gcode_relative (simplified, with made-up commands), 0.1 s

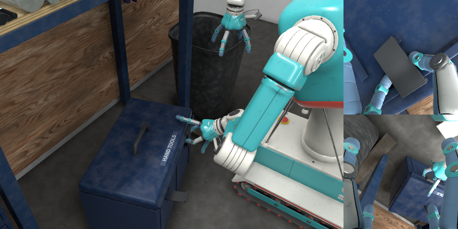R 418 14 536, 0 0 -100, 0 100 0, 126, tips 0 -73 123, 72 0 123, 0 72 123, -72 0 123. L 441 243 239, 78 27 -56, -33 94 0, 34, tips 0 24 125, 93 0 112, 0 -24 124, -96 0 109. Camera -49 1055 1188, 43 -61 -66, -82 -57 0

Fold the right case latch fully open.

T2 G91 G1 X0.1 Y-0.4 Z0.4 A0.1 B0.2 C0.0 S0.0
T2 M100 (thumb) 0.0 -10.9 -6.7
T2 M100 (index) -2.0 0.0 1.0
T2 M100 (middle) 0.0 13.8 -9.6
T2 M100 (ring) 2.0 0.0 2.0
